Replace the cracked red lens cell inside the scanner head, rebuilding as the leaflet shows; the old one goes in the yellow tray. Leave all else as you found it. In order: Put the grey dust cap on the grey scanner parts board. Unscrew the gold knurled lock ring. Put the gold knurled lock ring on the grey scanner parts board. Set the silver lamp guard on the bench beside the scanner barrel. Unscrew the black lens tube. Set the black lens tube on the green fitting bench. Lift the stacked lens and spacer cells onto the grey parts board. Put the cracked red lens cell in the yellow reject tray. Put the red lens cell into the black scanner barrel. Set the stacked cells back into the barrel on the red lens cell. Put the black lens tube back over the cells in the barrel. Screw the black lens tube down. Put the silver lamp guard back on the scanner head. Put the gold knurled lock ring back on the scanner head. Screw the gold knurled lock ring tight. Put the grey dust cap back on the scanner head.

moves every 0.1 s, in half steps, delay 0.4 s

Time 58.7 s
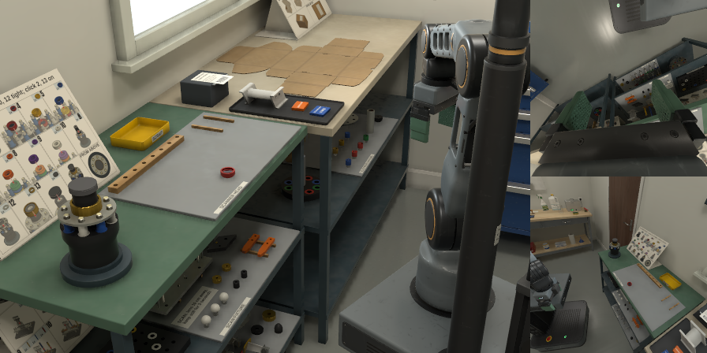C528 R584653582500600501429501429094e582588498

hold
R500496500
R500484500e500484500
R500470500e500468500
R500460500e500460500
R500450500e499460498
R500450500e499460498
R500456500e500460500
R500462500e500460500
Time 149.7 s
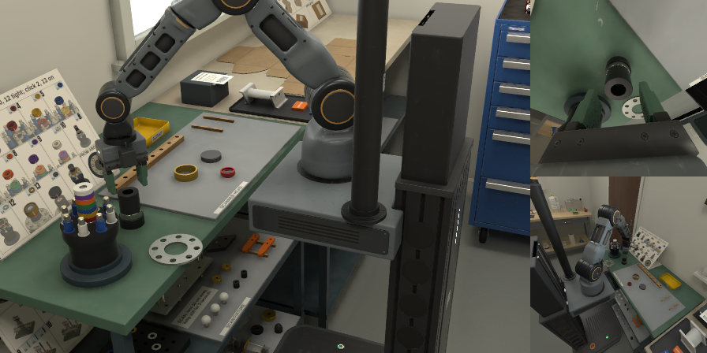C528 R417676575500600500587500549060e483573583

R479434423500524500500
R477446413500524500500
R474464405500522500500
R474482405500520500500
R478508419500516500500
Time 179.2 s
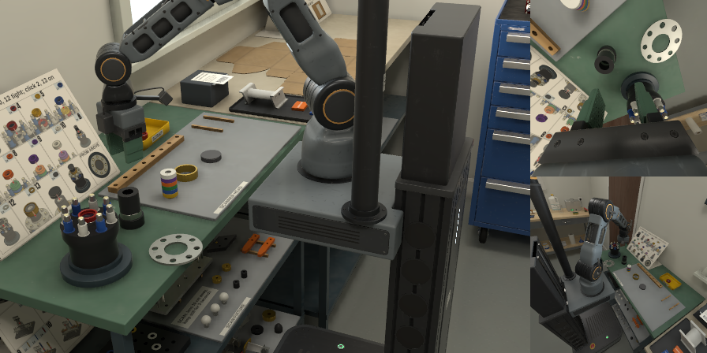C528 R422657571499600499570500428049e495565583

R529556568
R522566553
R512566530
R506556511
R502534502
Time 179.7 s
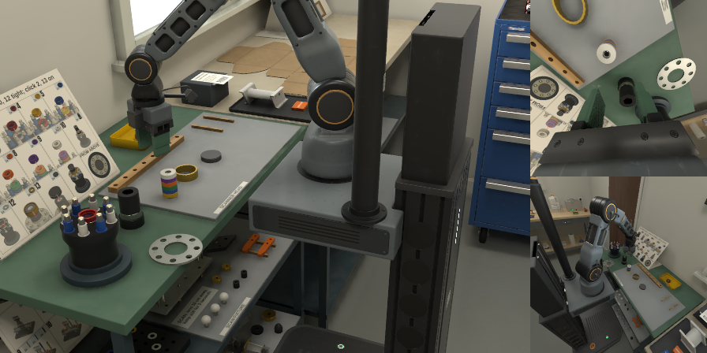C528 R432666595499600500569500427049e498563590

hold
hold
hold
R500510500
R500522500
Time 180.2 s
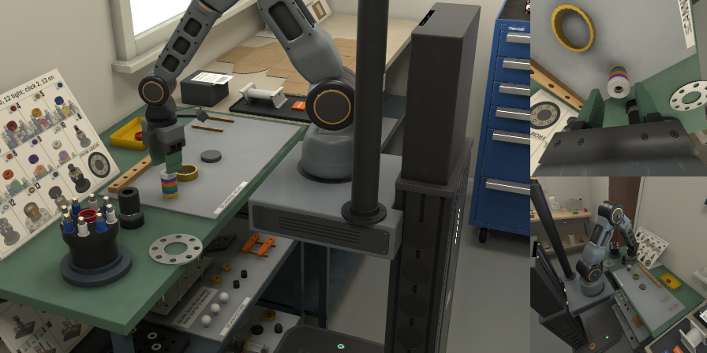C528 R435681602500600500569500427049e490567594

R498536500
R498548500
R500556500
R500554500
R500538500
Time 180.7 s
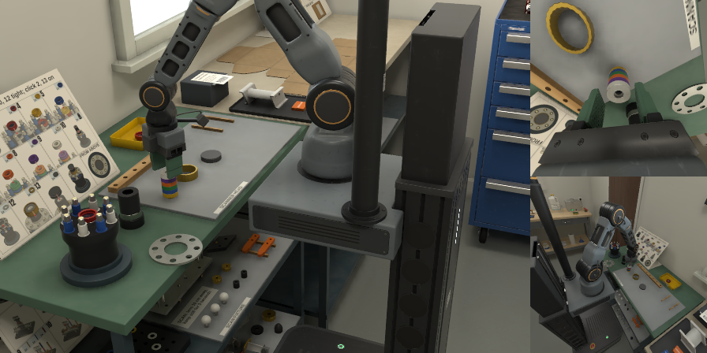C528 R435684602500600500569500427049e489568594

R500520500
R500508500
hold
hold
R500500500500500500473
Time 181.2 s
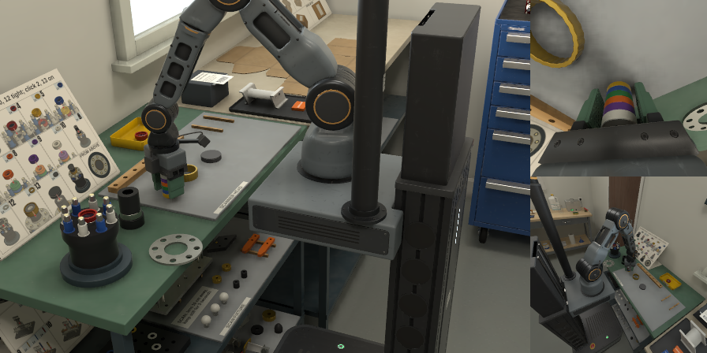C528 R435697602500600500569500427049e480575595

hold
hold
hold
hold
hold
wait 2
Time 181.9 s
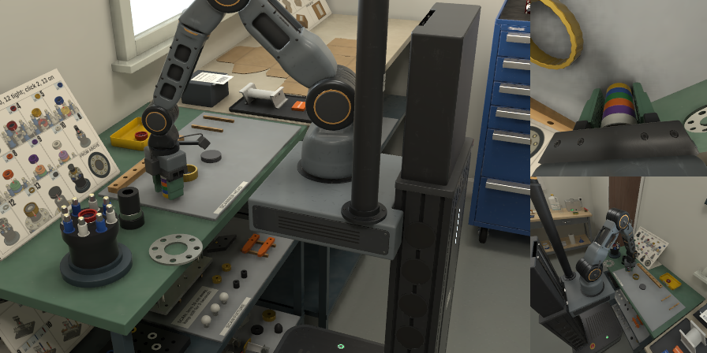C528 R435698602499600500569500427039e479576596

R500472500
R500446500
R502432500
R500428498
R493422485500492498500
R486420468500482500500
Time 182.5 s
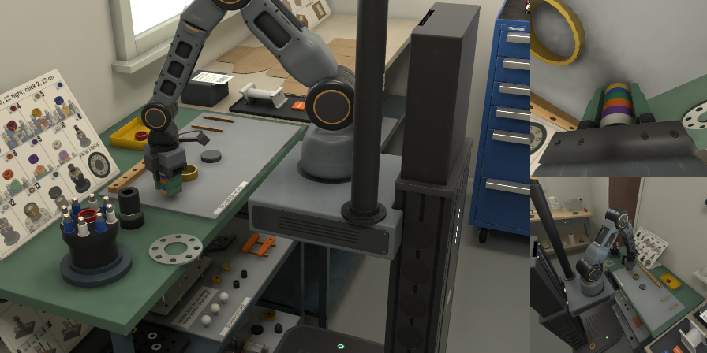C528 R435694602499600500569500427037e481575595

R476424448500476500500
R468430431500474500500
R467436421500472500500
R464442417500470500500
R463450415498470500500
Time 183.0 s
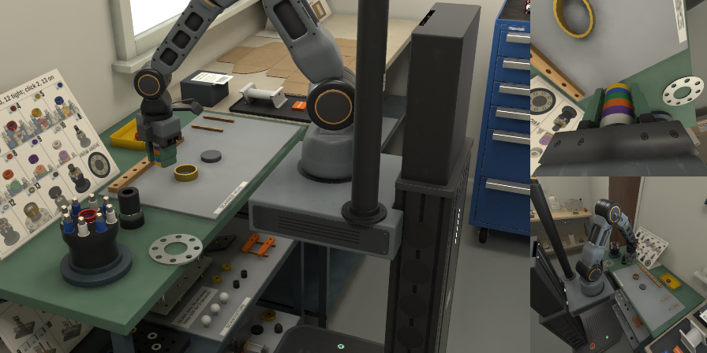C528 R433673597499600500575501434037e493566592

R461456414498470500500
R460460410500468500500
R460464408500468500500
R460470406498468500500
R460476406498470500500
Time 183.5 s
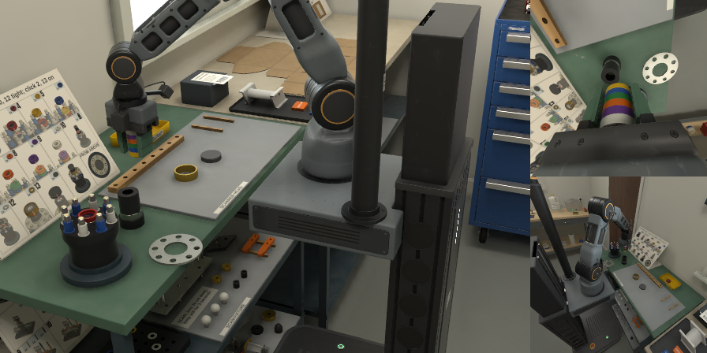C528 R424657575499600500590501457037e497564584

R457486404500472500500
R460500408500474502500
R468522427498478502500
R478540451498484500500
R490556478
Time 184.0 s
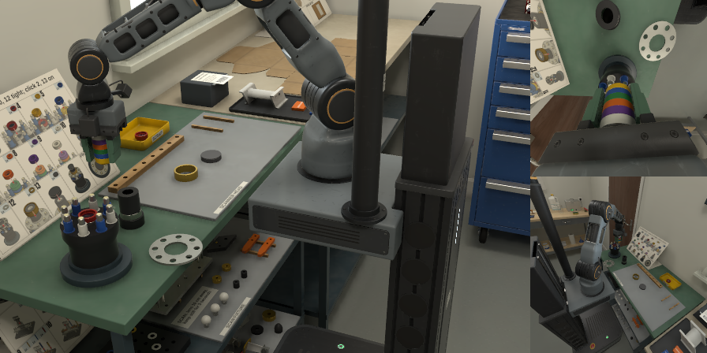C528 R413648549499600500599501485037e490569575

R497558494500498500500
R500536502
R500512502
hold
hold
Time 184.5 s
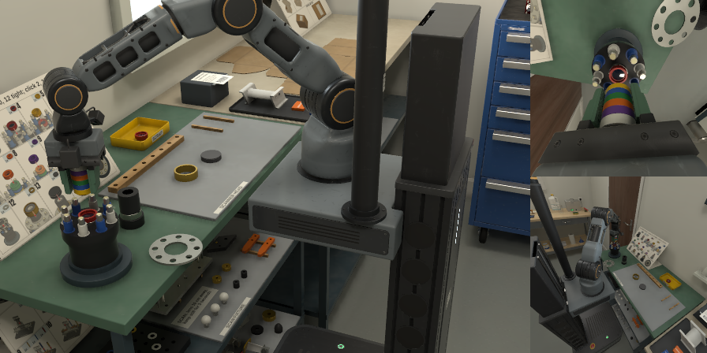C528 R406658534499600500600501500037e480579566

R500502500
R500510500
R500524500
R498536500
R500534500
R500526502
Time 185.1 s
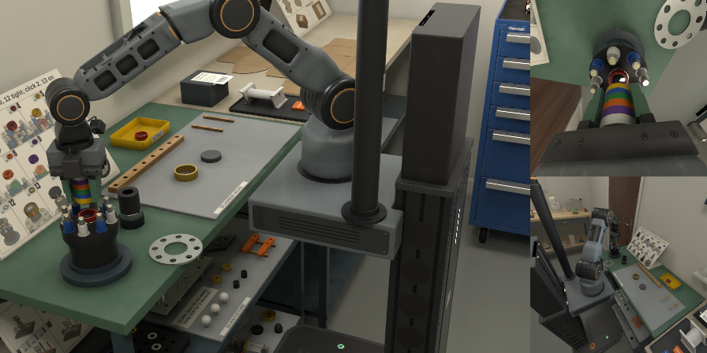C528 R406661534499600500600501500037e479580565

R500512502
R500506500
hold
hold
R500502500
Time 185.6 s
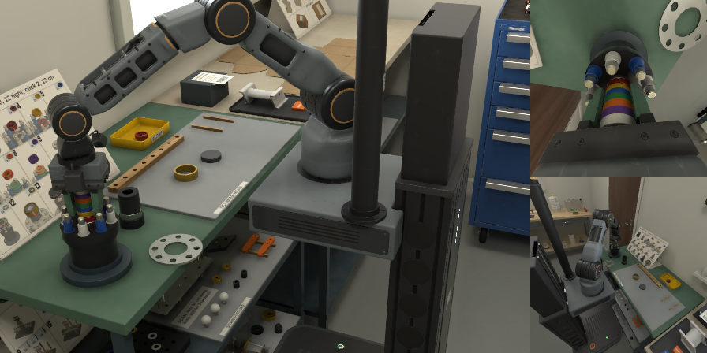C528 R406669534499600500600501500037e477583564

R500500500500500502510
R500500500500500502506
hold
hold
hold
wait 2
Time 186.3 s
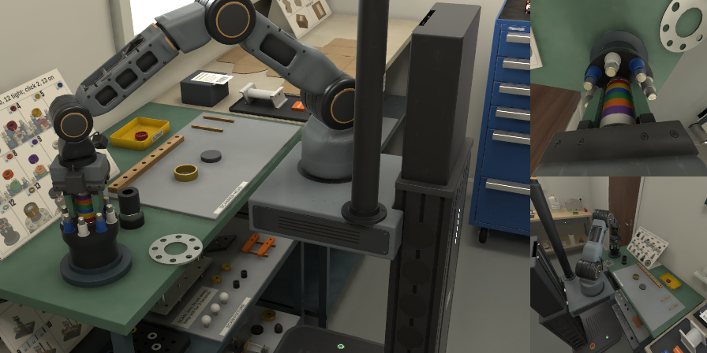C528 R406669534498600500600502500037e477583564

hold
R500470500
R500440500
R500426500
R502426502500498498500
R505426513500488498500
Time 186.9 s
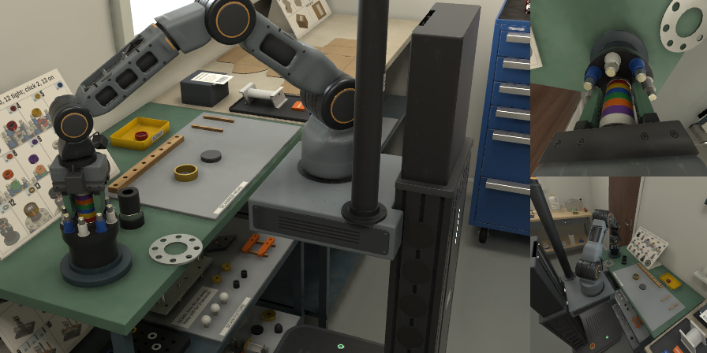C528 R406669534498600500600502500043e477583564

R508434529500478500519
R511456549500472500500
R516480564500468498500
R517500570500466498500
R517514570500466500500
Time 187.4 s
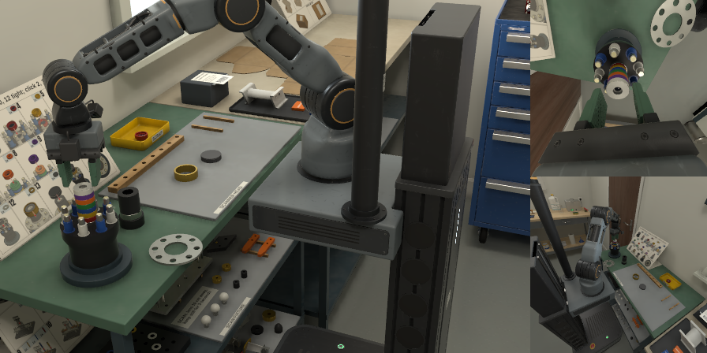C528 R407650535499600500600501504043e482577567

R517526566500466500500
R516532564500466500500
R516538560500464500500
R515542556500464500500
R514550554502466500500
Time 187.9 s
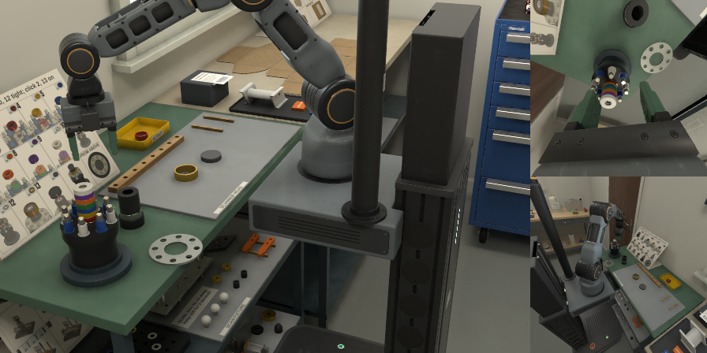C528 R411646552499600500594501534062e488570575

R512558551502466500500
R511568545500466500500
R509578535500468500500
R506578521500476500500
R503568507500486500500
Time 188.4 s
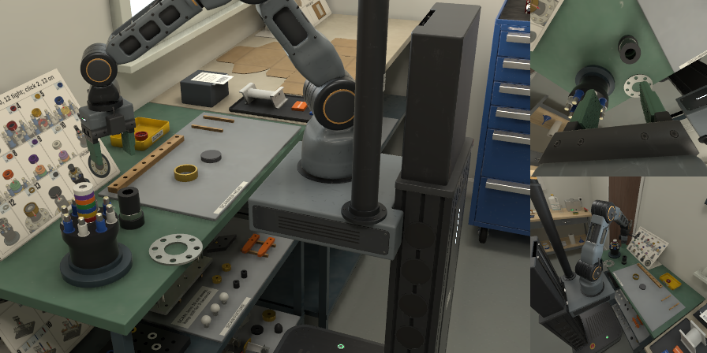C528 R415657568499600500578501563062e489568581

R502538502
R500510500
hold
R500500500
R500502500
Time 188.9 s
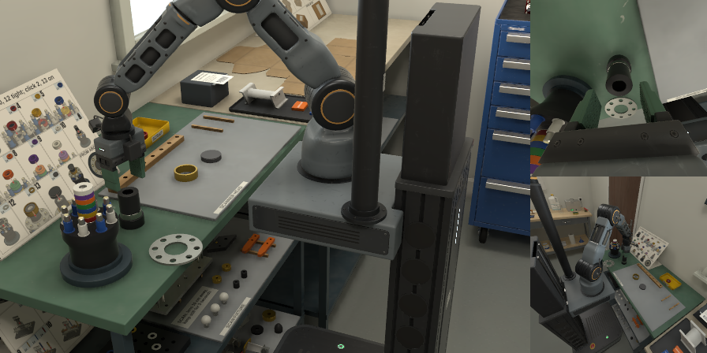C528 R417677576500600500559500580062e482573583

R500508500
R500520500
R500542502
R500558502
R500546500
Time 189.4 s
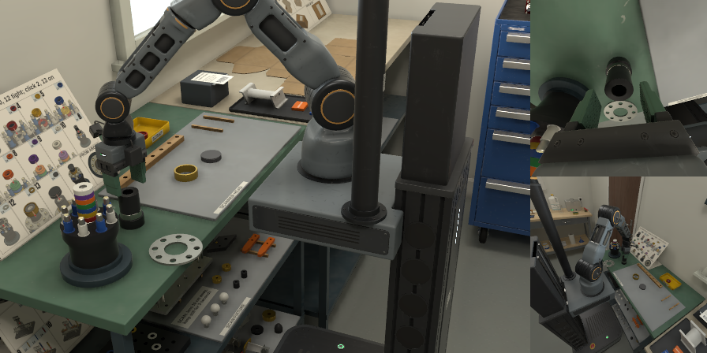C528 R417679576500600500559500581062e481574583

R500524500
R500508500
hold
hold
R502500500500500500470
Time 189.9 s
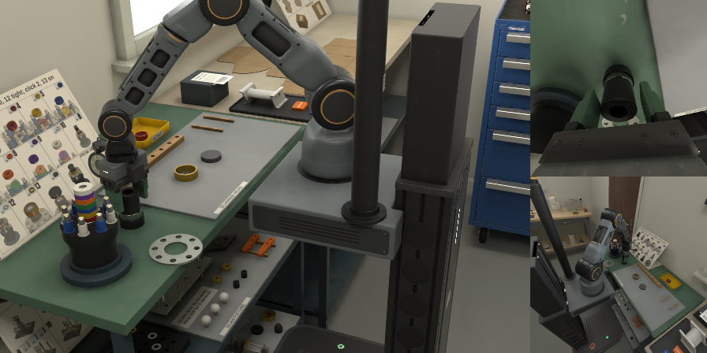C528 R417689576500600500559500581062e476579582

hold
R500500500
hold
hold
hold
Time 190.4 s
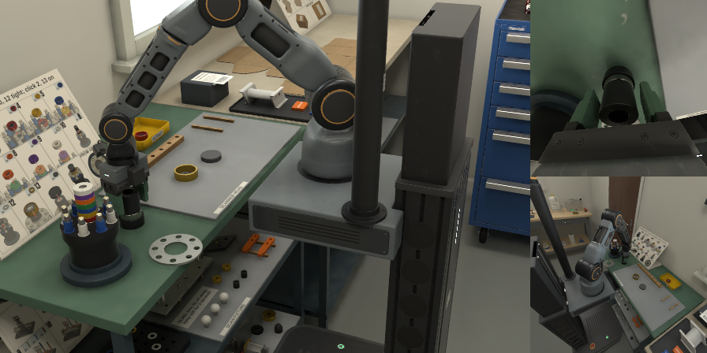C528 R417691576500600500559500581062e475580582

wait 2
R500482500
R500464500
R500452500
R500446500500498500500
R497426496500488500500
